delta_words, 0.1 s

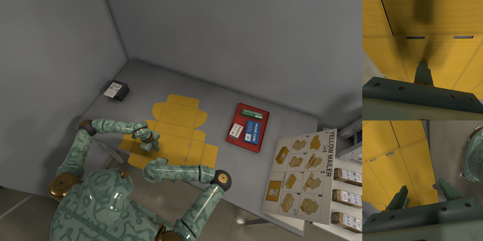R -131 983 287, 10 94 33, -27 34 -90, 80. L -180 1012 411, 24 96 -10, 48 -3 87, 0. Base. Camera 1029, -3 86 51, 100 4 0

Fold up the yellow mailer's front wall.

R right 1 down 1 away 1 tipaway 0 L left 4 down 11 near 7 tipnear 1 tipleft 1 B500500500
